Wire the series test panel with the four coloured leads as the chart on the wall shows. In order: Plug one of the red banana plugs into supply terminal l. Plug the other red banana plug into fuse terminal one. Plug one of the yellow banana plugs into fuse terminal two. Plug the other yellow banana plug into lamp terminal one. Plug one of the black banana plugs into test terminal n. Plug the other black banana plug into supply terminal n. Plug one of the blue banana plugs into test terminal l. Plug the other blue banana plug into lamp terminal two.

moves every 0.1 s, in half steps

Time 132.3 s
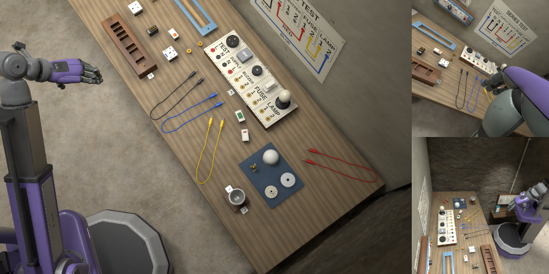C573 R394762379500600500593500537093t515490622i521603619m504605623r487605619l472601598e370727345

R501498497
Rm500499500
Ri498500500m500485501r500493502l500498501
Ri496500500m500461494r500464501l501481507
Ri495500500m501442477r501441485l504457503
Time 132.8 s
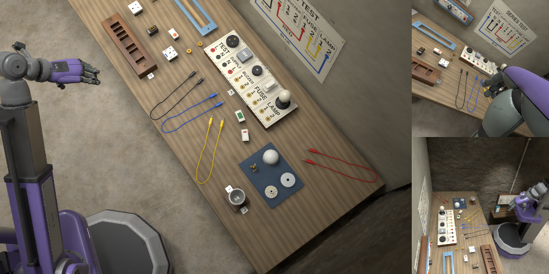C573 R394762379500600500593500537087t515490622i519603619m504580622r487585623l472592603e370727345

Rm502447465r503437465l509439482
Rm502468470r505459461l509450468
Ri499500500r503483470
Rm501497493r501497490l503492483
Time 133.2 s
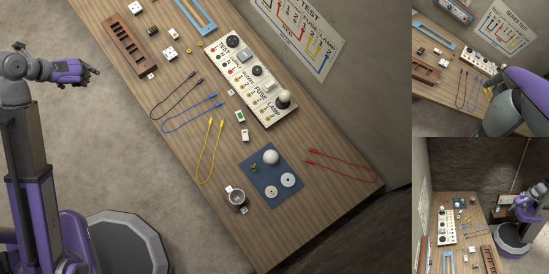C573 R394762379500600500593500537065t515490622i516603619m506537589r491532582l481534575e370727345

Rm500499497r500499497l502498494
Rr500499497 B504501500
Rr500499496l501499498 B515505500
Rr500499498 B528510500
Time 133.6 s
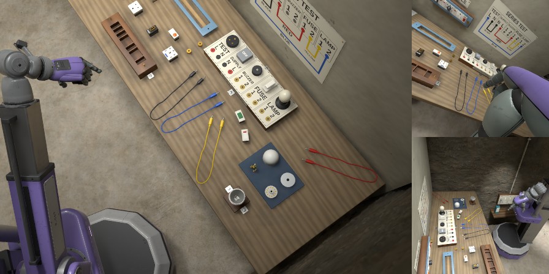C573 R397762382500600500593500537065t515490622i516603619m506536587r491532579l482532571e372727347

Rr500500498 B540514500
B549517501
B555519501
B554519500
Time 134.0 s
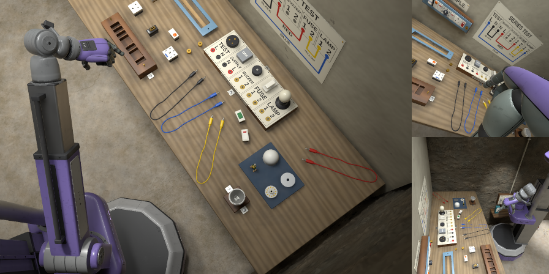C573 R412762395500600500593500537065t515490622i516603619m506536587r491532579l482532570e388727361

B550518500
B543515501
B532511500
B517506500
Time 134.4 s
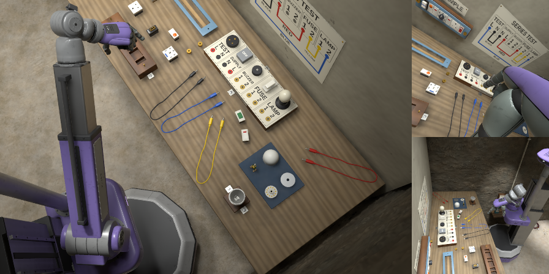C573 R427762408500600500593500537065t515490622i516603619m506536587r491532579l482532570e402727373

hold
hold
hold
hold
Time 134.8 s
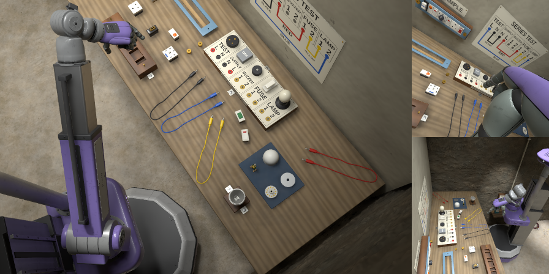C573 R428762409500600500593500537065t515490622i516603619m506536587r491532579l482532570e403727374

hold
hold
R515504490t500502500i500499500
R534510481503498501500t500505500i500496501
